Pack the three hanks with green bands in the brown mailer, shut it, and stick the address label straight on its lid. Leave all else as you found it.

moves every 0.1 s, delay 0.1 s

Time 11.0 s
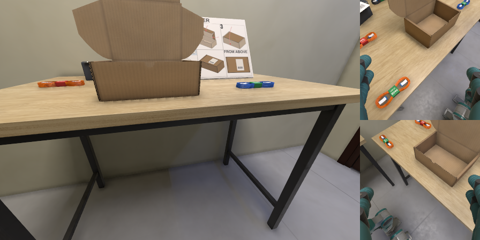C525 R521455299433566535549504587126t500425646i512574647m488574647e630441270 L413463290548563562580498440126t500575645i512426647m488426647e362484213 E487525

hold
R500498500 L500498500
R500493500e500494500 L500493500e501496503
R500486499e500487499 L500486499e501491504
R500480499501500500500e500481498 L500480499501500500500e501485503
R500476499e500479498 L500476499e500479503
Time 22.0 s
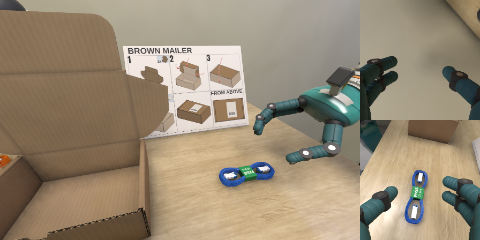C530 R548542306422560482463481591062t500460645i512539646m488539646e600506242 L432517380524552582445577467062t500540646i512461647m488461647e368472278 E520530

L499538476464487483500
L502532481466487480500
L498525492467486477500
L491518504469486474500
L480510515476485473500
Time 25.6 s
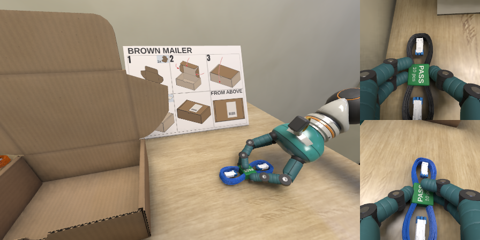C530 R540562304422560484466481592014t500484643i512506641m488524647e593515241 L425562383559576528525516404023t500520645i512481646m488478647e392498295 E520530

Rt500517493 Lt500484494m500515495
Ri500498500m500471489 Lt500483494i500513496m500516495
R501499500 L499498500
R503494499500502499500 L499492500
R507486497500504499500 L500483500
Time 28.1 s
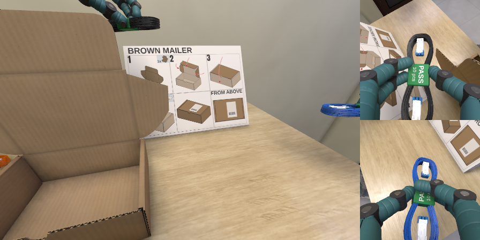C530 R586523305435572524518483597010t500485644i512500640m488524647e621494218 L478487331567573487464516408022t500519645i512482646m488479647e381469294 E520530

L548477485500510499500
L543480488500509499500
Rm500469487 L531486491500506499500
L519492495500504499500
L509496498
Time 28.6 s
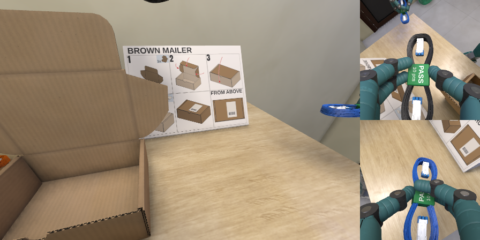C530 R586523305435572524518483597010t500485644i512500640m488524647e621494218 L499477324565573476450517415022t500519645i512482646m488479647e401469308 E520530

hold
L500500500
hold
B500500501
B496501507
B489502519
B482503533
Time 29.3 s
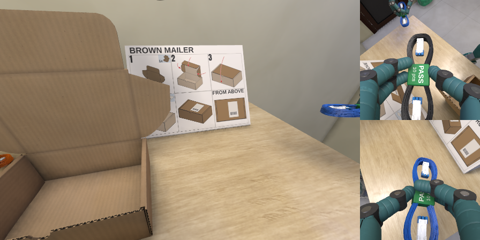C530 R586523305435572524518484597010t500485644i512500640m488524647e621494217 L501476323565572476449517415022t500519645i512482646m488479647e404469309 E520530

B475504545
B469505556
B464506564
B461506570
B459506573
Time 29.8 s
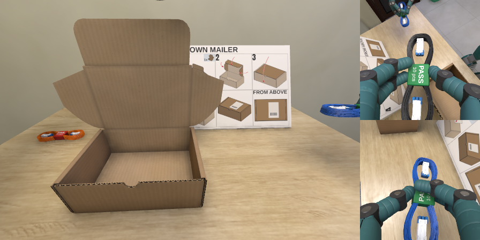C530 R586523305435572524518484597010t500485644i512500640m488524647e622494216 L501476323565572476450517415022t500519645i512482646m488479647e408469313 E520530

B459505574
B460505572
Rt500516493 B463505568
B467505561
B472504551
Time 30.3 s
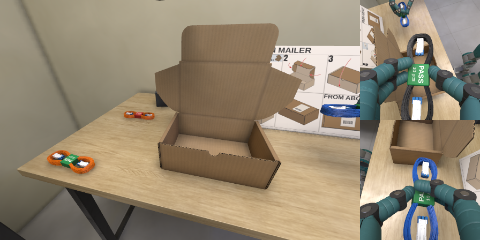C530 R586523305435572524518483597010t500485644i512500640m488524647e622495217 L501476323565572476450517415022t500519645i512482646m488479647e407469312 E520530

B478504539
B486503526
B494501513
hold
hold
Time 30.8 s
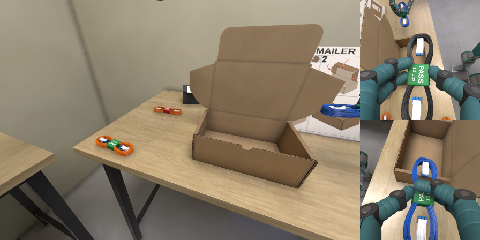C530 R586523305435572525518483597010t500485644i512500640m488524647e621495218 L501476323565572476450517415022t500519645i512482646m488479647e404469309 E520530

hold
hold
L499499499
Rm500468486 Lt500485495i500514494
hold
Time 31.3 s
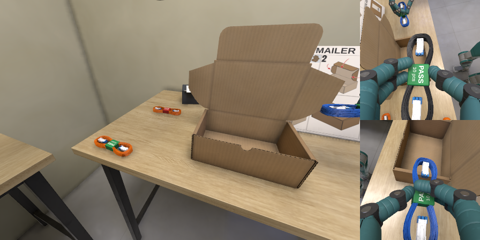C530 R586523305435572525518483597010t500485644i512500640m488524647e621494218 L501476323565572476450517415022t500519645i512482646m488479647e404469309 E520530

hold
hold
L504505500
L510512499
L519522499
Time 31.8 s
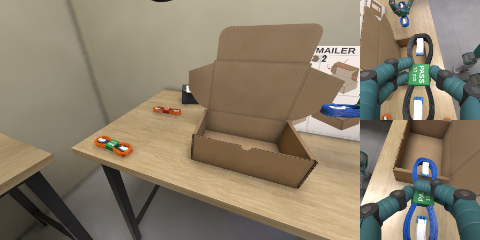C530 R586523305435572524518483597010t500485644i512500640m488524647e621494218 L502477323565572476449517415022t500520645i512482646m488479647e404469309 E520530

L526529499
L533536498
L537539498t500483493i500514494
L538542499
L537543499t500480492i500516493m500518493
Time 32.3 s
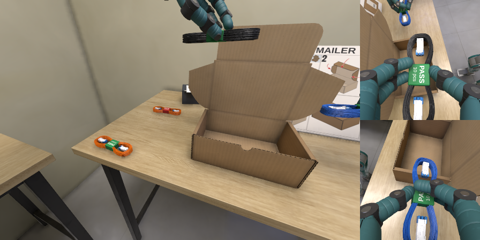C530 R586523305435572524518483597010t500485644i512500640m488524647e621494218 L517493322565572475449517415022t500520645i512482646m488479647e414478312 E520530

L535545498t500478491i500518493m500520492
L534546498500500500500t500477490i500519492m500521491
L532546498
L531546497e525520497
L527543496e522517496
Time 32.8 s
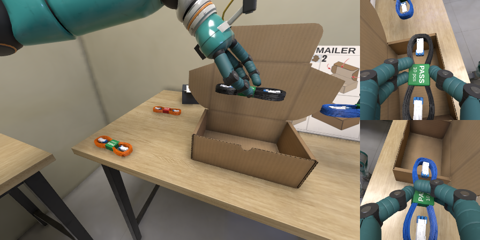C530 R586523305435572524518483597010t500485644i512500640m488524647e621494218 L537520321565572475449516416022t500520645i512482646m488480646e429491312 E520530

L521535496
L515525497
Rt500516494 L509517497
L504508498t500483493i500515494m500517494
Lt500484494i500513494m500515494
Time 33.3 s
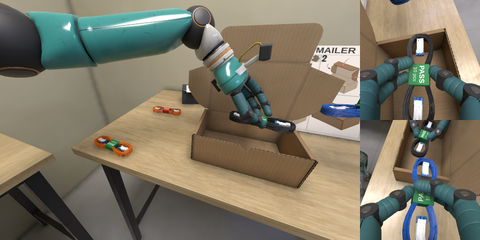C530 R586523305435572524518483597011t500484645i512500640m488523647e621494218 L546535319565572475449516416022t500520645i512482646m488480646e438498309 E520530

L500500500
Ri500501501m500471487 L500500500500501500500
hold
Rt500516494m500472488
Rt500515494i500501501m500473488 L500500500
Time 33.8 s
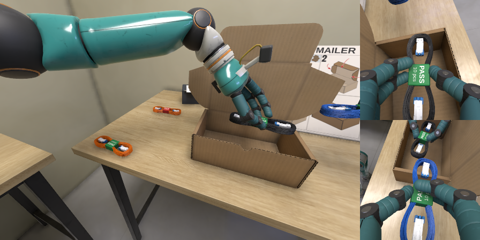C530 R586523305435572524518483597012t500483645i512501641m488522647e621494218 L547535319565572475448516416022t500520645i512482646m488479646e438499309 E520530

L501507501
Rt500515494i500502501m500474489 L501515503
L502525504
Rt500514494m500475489 L503531505
L503533504
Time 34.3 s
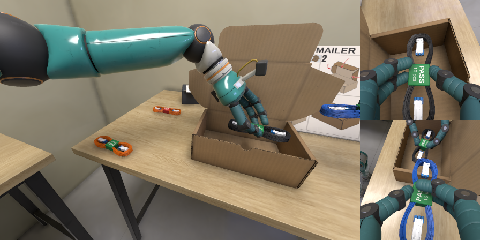C530 R586523305435572524518483597013t500483646i512502641m488522647e621494218 L547541320565572474448516416022t500520645i512482646m488479646e440501308 E520530

L501530503501499500500
Rt500516493i500500499m500474489 L501525502
Rt500519493i500498499m500473489 L500521501
Rt500520492i500497499 L500516500
Ri500497499m500472488 L500514500
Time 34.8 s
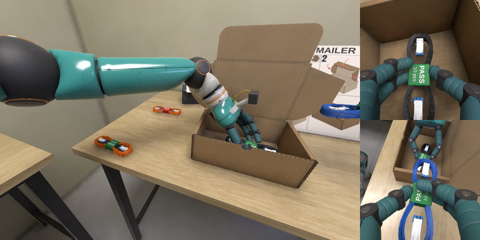C530 R586523305435572524518483597013t500482646i512503641m488521646e621494218 L548556321565572475449517416022t500520645i512482646m488479646e443508304 E520530

L500508500
Rt500518493i500499500m500473489
Rt500517493i500501501m500474490
hold
Rt500516494i500502501m500475490 Lt500488496i500510496m500512496
Rt500515494i500502501 L500499500t500496499i500503499m500504499
L500498500t500501500i500499500m500499500
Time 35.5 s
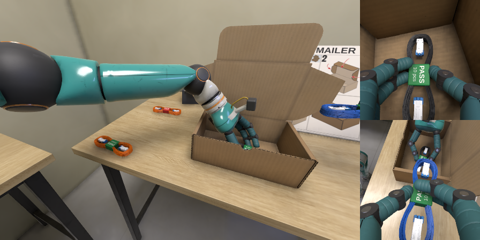C530 R586523305435572524518483597012t500483646i512501641m488522647e621494218 L548560321565572475449517416022t500520645i512482646m488479646e443510303 E520530

Ri500502500 L500498500t500502500i500498500m500498500
L500497500t500503500i500496500m500497500
L500491500t500504500i500495500m500496500
L500483499t500512500i500487501m500488500
Rt500517494i500499500m500474490 L499472498t500517500i500483501m500485500e493486509
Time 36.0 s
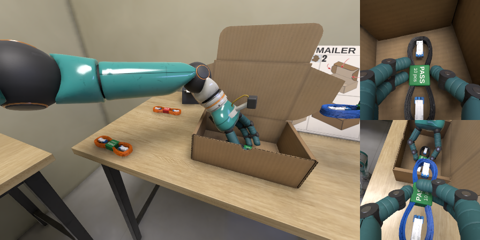C530 R586523305435572524518483597013t500482646i512503641m488522647e621494218 L548558321565572475449517416029t500524646i512479646m488476647e443509304 E520530

L497463497e490482511
L489460497i500491500e483483509
R499500500 L478463497499500499500e474486506
R493502502t500516493m500476490 L463468498499500498500i500498500
R484504506t500514494i500501500m500477491 L450475499499500498500
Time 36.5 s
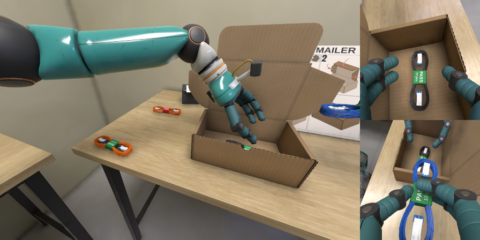C530 R585523305435572525518483597013t500483646i512502641m488522647e621494218 L543540320565572476450517415061t500540646i512462647m488462647e435501308 E520530

R471506510500500501500t500513495i500502501 L444481500499499498500
R460508514501500502500m500478492 L442485502499499498500
R452511517501501502500m500476491 L442489503498500498500
R447512519501501502500 L441493504498500498500
R445512519501500502500 L441497505
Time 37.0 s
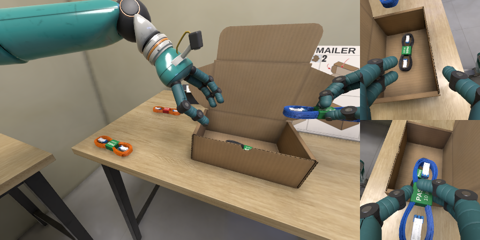C530 R568527312433570525519483597013t500482646i512504642m488522647e616500224 L513529321568569476452518414062t500540646i512462647m488461646e406497303 E520530

R445512519501500502500 L440500506499500498500e456487476
R450512518 L441504507499499498500
R458512515501501501500 L442509509499499498500
R470511511 L443514509
R482508507500500501500 L444516510499499498500
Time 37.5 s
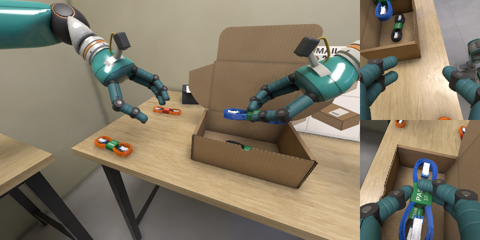C530 R541534321431568526520482596014t500482646i512504642m488522647e604507236 L481531325571566476454518413062t500540646i512462647m488461646e383492290 E520530

R492504503500500501500 L445518511499499498500
L447519511499499498500
L450515509
L456510507500500499500e491495491
R500499500 L468505505500500499500
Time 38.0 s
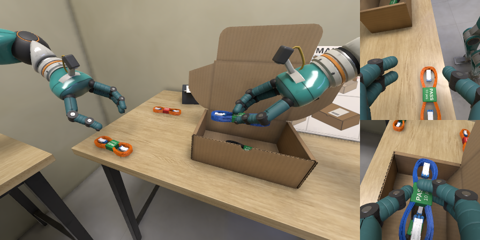C530 R536536323431567527520482596014t500482646i512504642m488522647e601509239 L454539330574564477456519412062t500540646i512462647m488461646e373491279 E520530

L480502503
L490500501
hold
hold
hold
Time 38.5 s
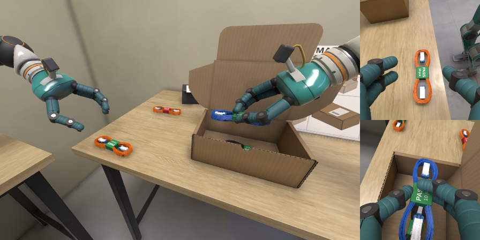C530 R536535323431567527520482596014t500482646i512504642m488522647e602508239 L441541332574563477456519412062t500540646i512462647m488461646e371489277 E520530

hold
R500506501m500477491 L503508499t500496500i500504500m500504500
R500514503 L507517499t500495500i500505500m500505500
R501523504 L510527498499499500500i500505500
R501528505 L512532497t500499500i500501500m500501500
R500529504501500500500 L512532496t500492498i500506499m500505499
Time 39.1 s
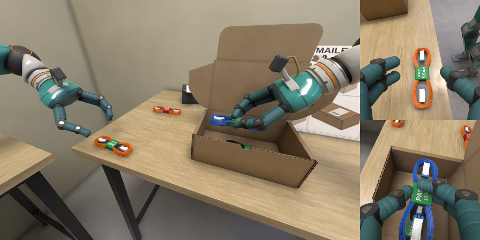C530 R536541324431567527520482596014t500482646i512504642m488522647e600510239 L444547331574563477457519412054t500536646i512465647m488465647e373493278 E520530

R500524503 L511527497t500497500i500502500m500503500
R501521501 L508522498t500493498i500506499m500505499
R501518501 L506517498t500501500i500499500m500500501
R500515500 L504509499i500499500
R500512500 Lt500503501
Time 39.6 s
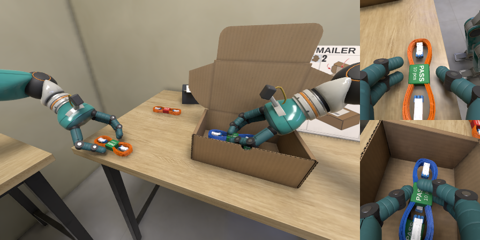C530 R536554326431567527520482596014t500482646i512504642m488522647e596515238 L449561330575562477457518412044t500530644i512470646m488469646e377502278 E520530

R500507500
hold
Lt500503501
hold
Rt500511496m500483495 Lt500498501i500504500m500505500
Rt500504499m500494499 L499500500t500489500i500512500m500513499
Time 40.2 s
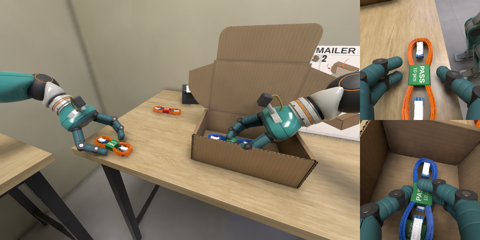C530 R536557326431567527520481596014t500482646i512504642m488522647e595517238 L450562330574563477457518412047t500532645i512468646m488468647e377503278 E520530

R500498500t500499500i500501500m500501500 L500499500t500489500
Rt500498500i500502500m500502500 L500499500t500488500i500512500m500513500
R500497500t500497499i500504500m500503499e503495502 Lt500498500i500501500m500501500
R500491499t500496499i500505500m500503499 Lt500493498i500504499m500505499
R500483499t500490499i500516503m500508499 Lt500484493i500509496m500513495
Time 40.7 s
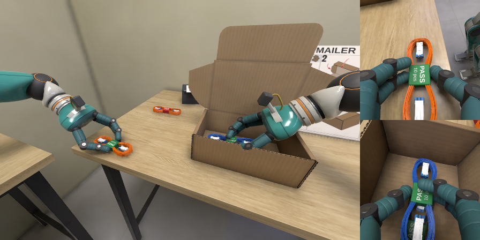C530 R536557326431567527520481596018t500480646i512505642m488525647e596516238 L450561330574563477457518412025t500522646i512480646m488479647e377502278 E520530

R498473497t500492500i500517504m500505500 Lt500476488i500517493m500520492
R499464496t500495500i500516503m500501500 Lt500479490
R505458492499501503500i500510502m500497500 Lt500479491i500511496m500525490
R513455489498503506500 Lt500482493i500505499m500527490
R524456488498504507500 Lt500483493m500528489
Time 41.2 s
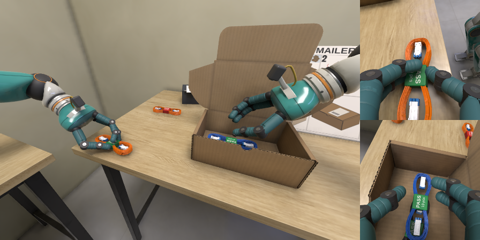C530 R537541324430566528521482596038t500472645i512524646m488529646e601511237 L450561330574563477457518412012t500515643i512496640m488476647e377502278 E520530

R533458489499504508500 L500498500m500529489
R539460491499504509500 L500492500
R543462494498505509500 L500483500e493487501
R544464497498505509500 L500471500
R545465501498504509500 L501462500
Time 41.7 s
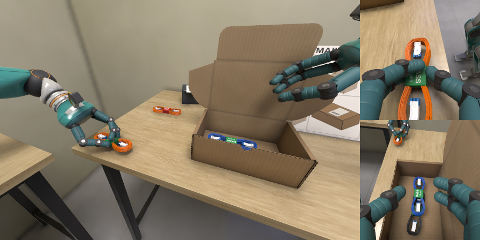C530 R555517319424556533532488594038t500472646i512526646m488527646e612504229 L450558330574563477457519412011t500515643i512498640m488476647e376500278 E520530

R545465506498504509500 L506457500
R542467512498504508500 L514460499
R533472519499503507500 L532470498
R522477524499503507500 L550479497500501500500
R509488522499502505500 L559488496t500482492i500501500m500530488
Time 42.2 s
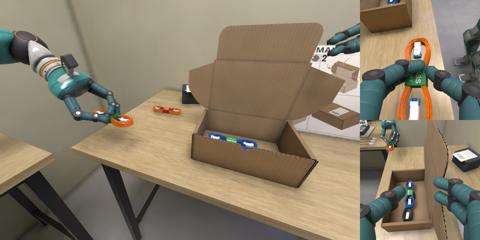C530 R577499323419545537540497592038t500472646i512526646m488527646e615495232 L457537329574563477457519412011t500515643i512498640m488476647e374490281 E520530

R500495516499502503500 L561492496500501499500e527510524
R497499509 L561494496500502499500e531510525
L561495496
L561498495
L561498495500501499500
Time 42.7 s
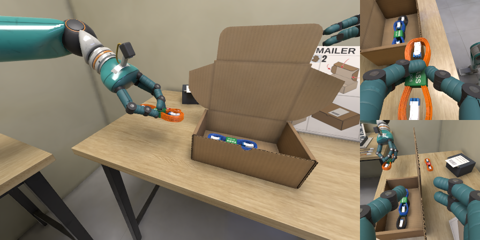C530 R579496331417541538542501591038t500472646i512526646m488527646e611492238 L490533327574562474454518413011t500515644i512499640m488476647e389497294 E520530

L561498495
L561500495500501500500
L560501495500501500500
L560502494e549502515
L555503494501501499500t500483493m500531488
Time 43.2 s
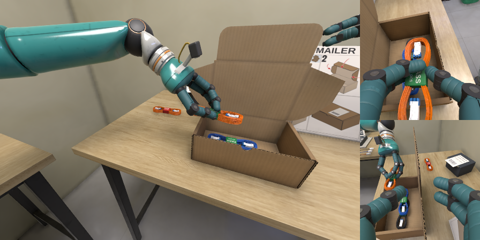C530 R579496330417541539543501590038t500472646i512526646m488527646e612492238 L520533324574562472452518414011t500515644i512499640m488476647e415502304 E520530

L547504494
L534504495
L521504496500500500500
L509503498
hold
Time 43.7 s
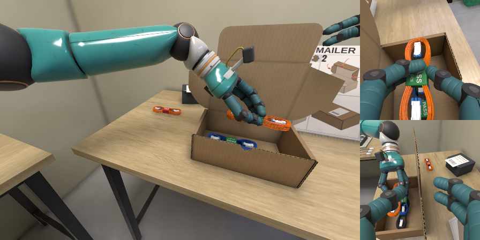C530 R579496331417541539543501590038t500472646i512526646m488527646e612492238 L546535320573561471451519415011t500516644i512499640m488477647e434503307 E520530

hold
hold
L501507502
L501515503
L501523504
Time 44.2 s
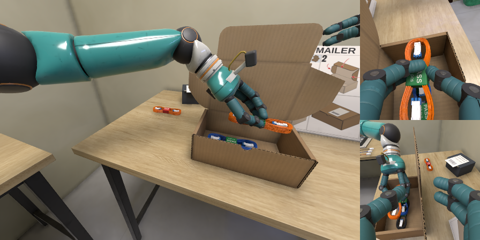C530 R579496330417541539543501590038t500472646i512526646m488527646e612492238 L546537321574561471451519415011t500516644i512499640m488477647e435503307 E520530

L502526504501500500500
L501525502
L500520501
L499517501
L500514500
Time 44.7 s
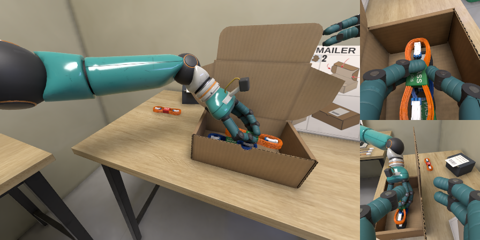C530 R579496331417541539543501590038t500472646i512526646m488527646e612492238 L547549322574562472451519415011t500516644i512499640m488477647e437509304 E520530

L500508499
L500503500
hold
L500500500
Lt500486494m500523491
L500499500t500495498m500508498
Lt500501500i500499500m500499500
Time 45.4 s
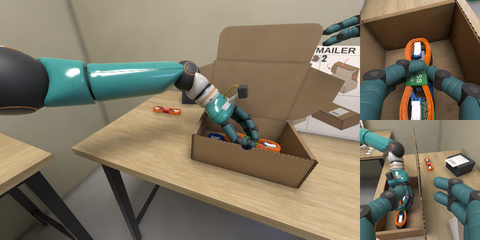C530 R579496331417541539543501590038t500472646i512526646m488527646e612492238 L547552322574562472451519415011t500516644i512499640m488477647e438511303 E520530

L500498500t500502500i500498500m500498500
L500497500t500503500i500496501m500497500
L500490500t500504500i500495501m500497500
L499482498t500509500i500483504m500494499
L497470496499500500500i500481505m500497499e490486508
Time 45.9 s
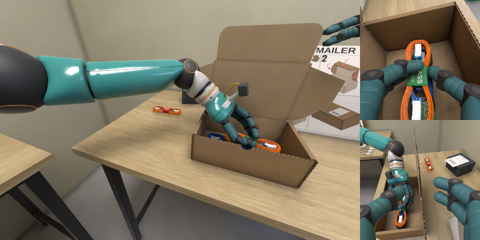C530 R579496331417541539543501590038t500472646i512526646m488527646e612492238 L547550322574562472451519415018t500520645i512496640m488473647e438510303 E520530

L493461496498499499500t500506501i500482505m500501500e485483509
L482454501496497498500i500489503m500503500e476483507
L471452508494496496500i500494502e469485504
L465454516493495496500i500496501
L463458521492495496500
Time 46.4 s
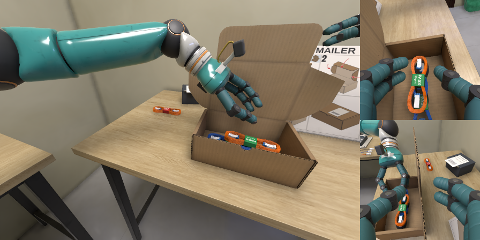C530 R579496330417541539543501590038t500472646i512526646m488527646e611492238 L539529322577558472456516412037t500528646i512476646m488472647e427502307 E520530

L464460526492496496500
L465462531493496495500
L468462535493496495500
L473464538493496496500
L485468538493496496500
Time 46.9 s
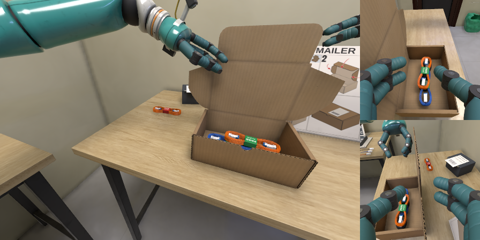C530 R579496330417541539543501590038t500472646i512526646m488527646e612492238 L520507338583548472465507407038t500528646i512473647m488473647e415495308 E520530

L496474535494497497500
L506484525496498498500
L511492515498498499500
L509498506
hold
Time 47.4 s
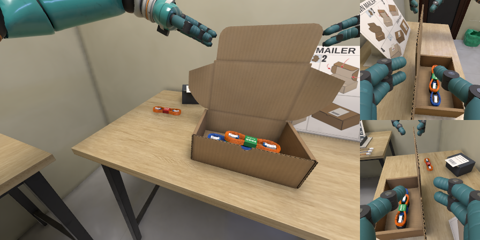C530 R579496330417541539543501590038t500472646i512526646m488527646e611492238 L519495353587541472469500405038t500528646i512473647m488473647e423488312 E520530

hold
hold
hold
Le506511498
Le512518497
Le515519496
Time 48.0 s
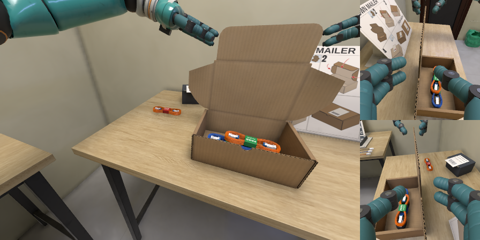C530 R579496330417541539543501590038t500472646i512526646m488527646e612492238 L519495354587541473470500405038t500528646i512473647m488473647e425489312 E520530

Le517517495
Le519516495
Le520515495
Le520513495
Le521512495
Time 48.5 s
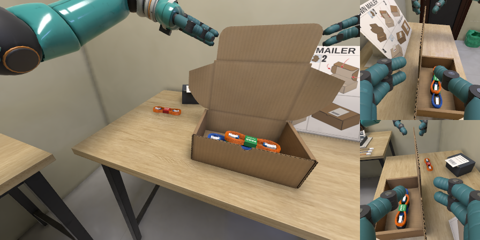C530 R579496331417541539543501590038t500472646i512526646m488527646e612492238 L519495354587541473470500405038t500528646i512473647m488473647e435498309 E520530

L501500499e522510495
Le523508495
Le523505495
hold
hold
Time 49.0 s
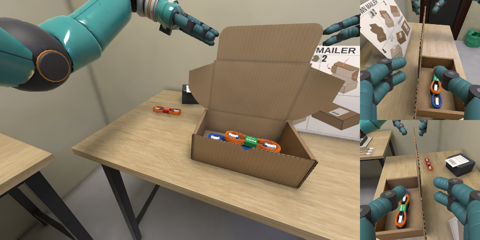C530 R579496331417541539543501590038t500472646i512526646m488527646e612492238 L519495354587541473470500404038t500528646i512473647m488473647e446503306 E520530

hold
R500500500
L500500500
hold
Re495506503
Re489513507
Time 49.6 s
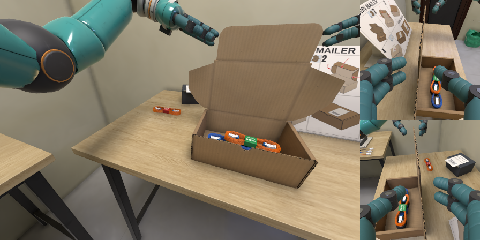C530 R579496330417541539543501590038t500472646i512526646m488527646e612492238 L519495354587541473470500404038t500528646i512473647m488473647e447504306 E520530

Re486516509
Re485515510
Re484513511
Re483511511
Re482509512
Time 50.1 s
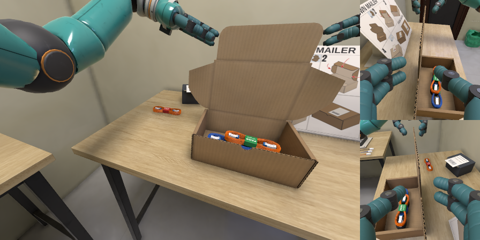C530 R579495331417541539543501590038t500472646i512526646m488527646e604499243 L519495354587541473470500404038t500528646i512473647m488473647e447504306 E520530

Re481508512
R500501500e485506510
hold
R500500500
hold
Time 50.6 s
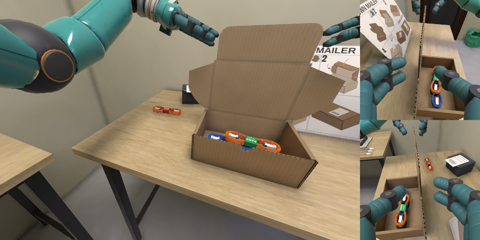C530 R579496330417541539543501590038t500472646i512526646m488527646e597503248 L519495354587541473470499404038t500528646i512473647m488473647e447504306 E520530

hold
R499500500t500501500 L501500500t500499500i500501500m500501500
R496501503500499500500t500505500i500496500m500495500 L505500500500500499500t500494500i500505500m500505500
R491502507 L511500499
R487502509501499500500t500505500i500496500 L515500497t500494500i500505500m500506500
R485502509t500505500i500496500m500495500 L516500496500499500500t500494500i500505500m500506500
